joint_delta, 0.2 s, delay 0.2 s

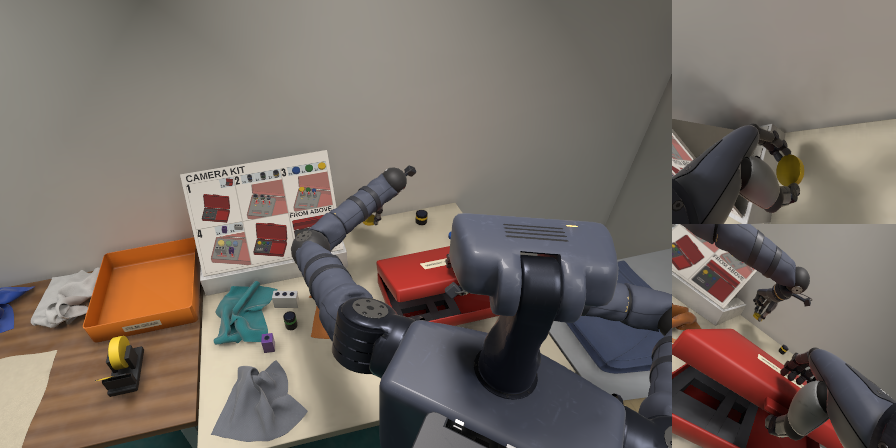R joints 82 9 -91 114 -152 68 -106, 446 167 154, 25 23 -94, 70 63 34, 60, tips 15 9 124, 21 84 125, 4 84 125, -13 85 121, -27 87 109. L joints 66 53 -59 76 35 -97 87, 611 499 109, 0 1 -100, -27 -96 -1, 39, tips 15 -19 124, 24 -73 125, 6 -73 125, -10 -42 56, -22 -42 51. Torso joints 646. Base. Camera -319 5 977, 64 43 -64, 51 -86 -7

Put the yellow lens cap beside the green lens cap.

R500500500499500500500498t499502500i500500500m500500500r500500500l500500500 L455600522677556538436485t501488498i499506499m500506499r500500500l500500500 B500500500
